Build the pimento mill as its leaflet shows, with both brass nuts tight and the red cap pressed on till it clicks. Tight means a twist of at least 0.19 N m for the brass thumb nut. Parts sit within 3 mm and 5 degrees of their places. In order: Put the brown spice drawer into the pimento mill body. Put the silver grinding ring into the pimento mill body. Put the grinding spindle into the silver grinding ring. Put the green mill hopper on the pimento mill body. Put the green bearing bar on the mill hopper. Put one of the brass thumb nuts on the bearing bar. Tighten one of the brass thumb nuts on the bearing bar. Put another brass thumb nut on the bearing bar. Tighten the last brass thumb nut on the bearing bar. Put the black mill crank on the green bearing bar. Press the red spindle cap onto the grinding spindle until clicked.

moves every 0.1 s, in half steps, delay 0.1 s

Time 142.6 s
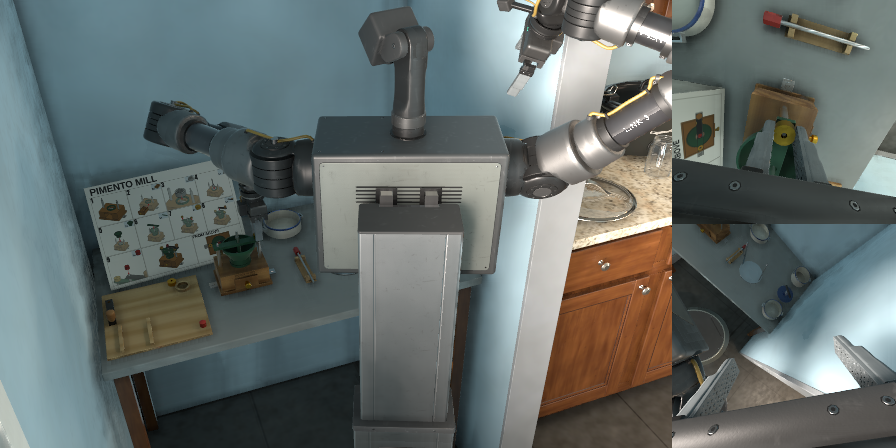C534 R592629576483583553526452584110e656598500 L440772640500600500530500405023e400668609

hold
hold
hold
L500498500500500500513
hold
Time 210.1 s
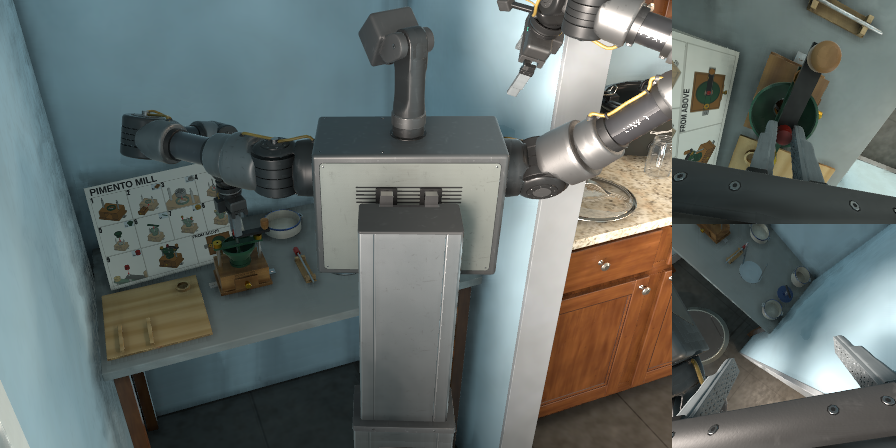C534 R593629576483583553526452584110e656598500 L426765635502600501550500414019e389669594

hold
hold
hold
L500482500
L501460498
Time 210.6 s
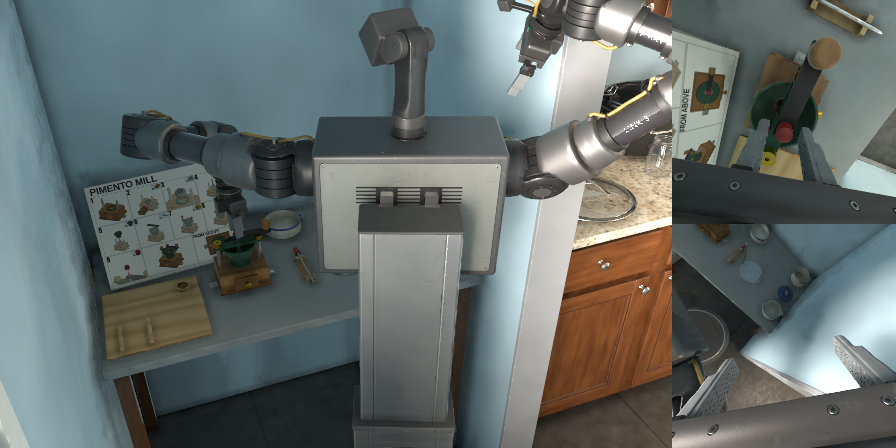C534 R593629576483583553526452584110e656598500 L426765635502600501550500414034e389669594

L503424490499500502500e491462488
L507400479e491440484
L516402458e493432480
L519424444499500502500e489444474
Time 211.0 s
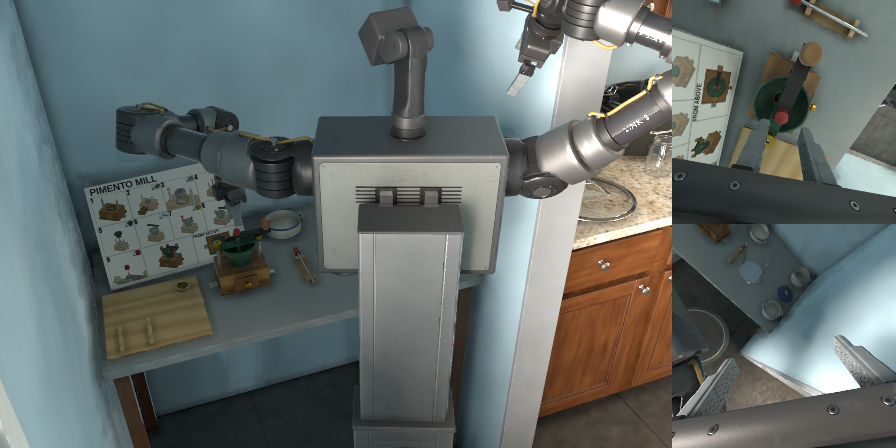C534 R592629576483583553526452584110e657598500 L427752633501600501550500414034e388662591

L517452448e496460482
L511472463496500503500
L505486482
hold
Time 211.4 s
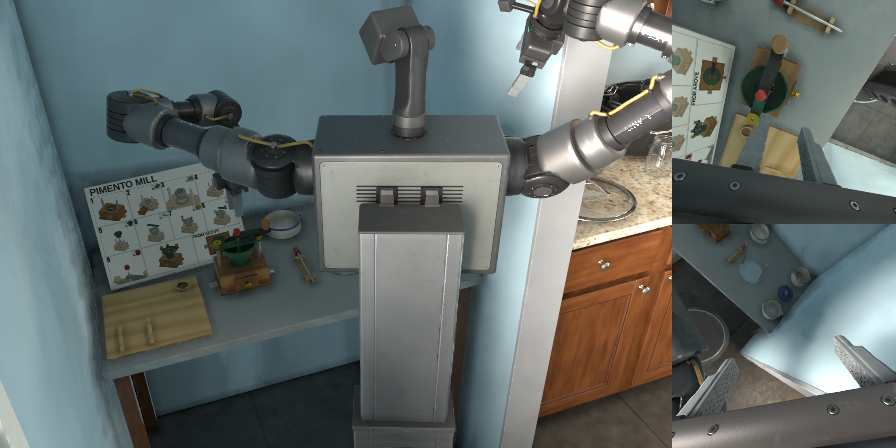C534 R593629576483583553527452584110e657598500 L430740624500600501550501413034e386653587

hold
hold
L501500498
hold
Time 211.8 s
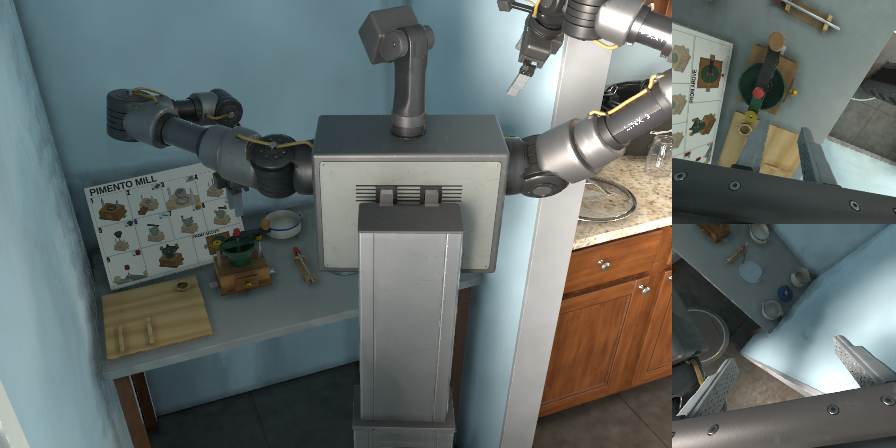C534 R593629577483583553526452584110e657598500 L430740624500600500550500414034e386653588

hold
L501500498
hold
hold
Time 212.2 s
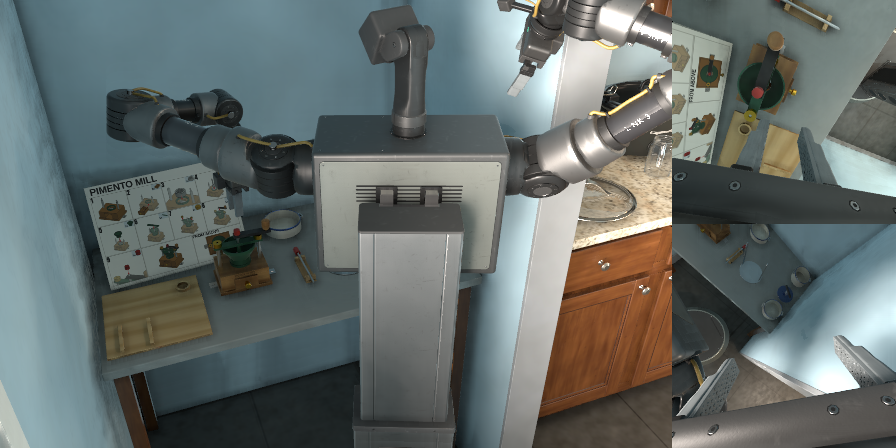C534 R593629576483583553526452584110e657598500 L431740623500600500550500414034e386653588

hold
hold
hold
hold
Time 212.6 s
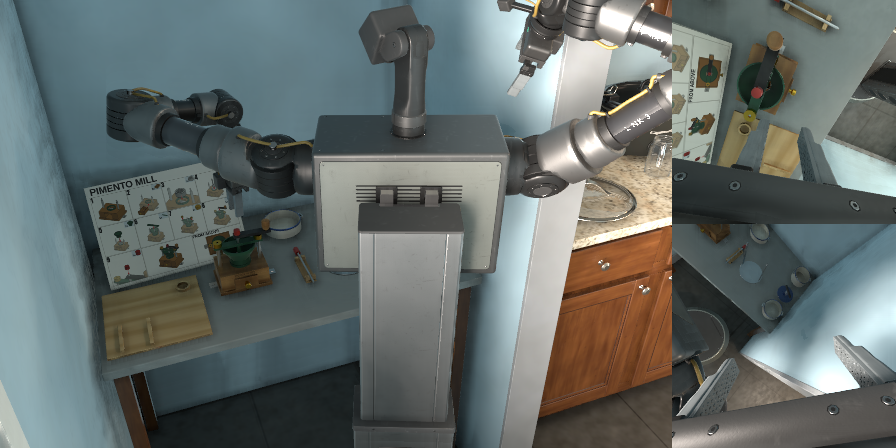C534 R593629576483583553526452584110e657598500 L431740623500600500550500414034e386653587

hold
hold
hold
hold
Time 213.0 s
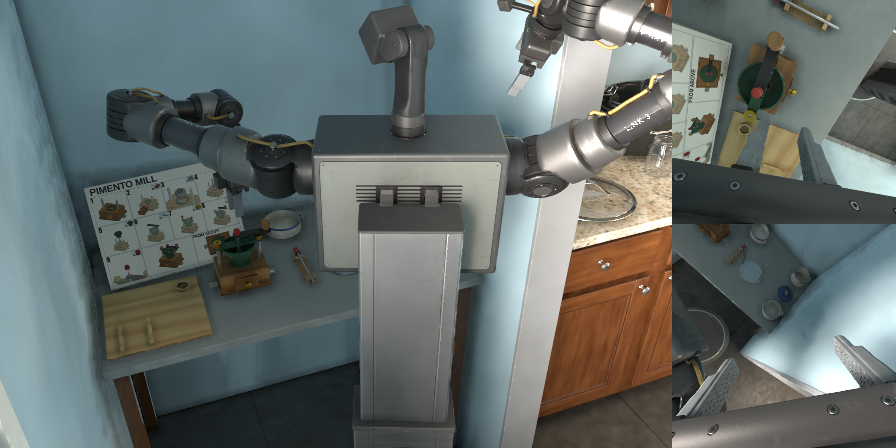C534 R593629576483583553526452584110e657598500 L431740623500600500550500414034e386653587

done
